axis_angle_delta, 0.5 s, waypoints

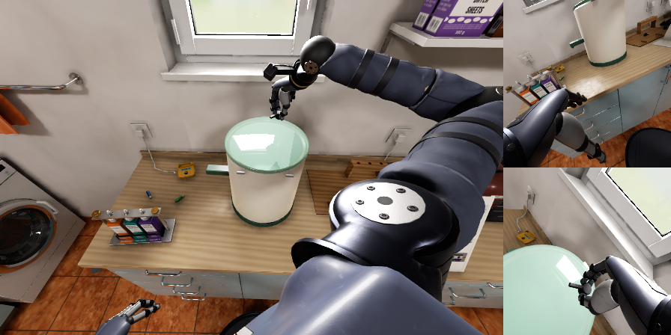R 440 -499 443, 0 1 -100, 92 -39 0, 16, tips 14 31 124, 24 61 125, 7 62 125, -10 43 56, -22 42 50. L 304 120 145, -18 -29 -94, -66 74 -10, 96, tips 15 12 123, 21 -106 124, 4 -106 125, -13 -107 122, -28 -104 102. Base. Head -44 47. Camera 107 -56 778, 49 -47 -73, -69 -72 0

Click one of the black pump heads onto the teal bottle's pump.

right position: 0.1 0.1 0.1; gripper: 0.2; thumb: 0.0 1.8 -0.6; index: -0.1 -0.7 -0.3; middle: -0.1 -1.0 -0.4; ring: 0.0 0.0 0.0; little: 0.0 0.0 0.0
left position: 0.0 0.1 0.0
base: 0.0 0.0 8.9
